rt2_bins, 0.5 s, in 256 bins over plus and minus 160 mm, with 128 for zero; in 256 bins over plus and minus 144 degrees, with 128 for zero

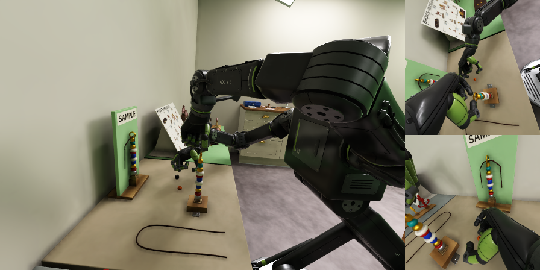R 509 -69 76, -8 77 -63, 99 10 0, 25, tips 16 19 107, 16 75 108, 6 44 74, -10 40 66, -22 39 60. L 466 34 196, -9 26 -96, -33 90 28, 4, tips 17 -33 106, 18 -61 108, 7 -43 74, -10 -40 66, -22 -39 59. Base. Camera 494 584 408, -5 -96 -26, -100 4 6

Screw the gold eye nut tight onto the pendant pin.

0 128 128 128 128 128 128 189 128 128 128 128 128 128 128 128 128 128 128 128 128 128 128 124 128 128 128 128 179 245 128 128 128 128 128 128 128 128 128 128 128 128 128 128 128 128 128 128
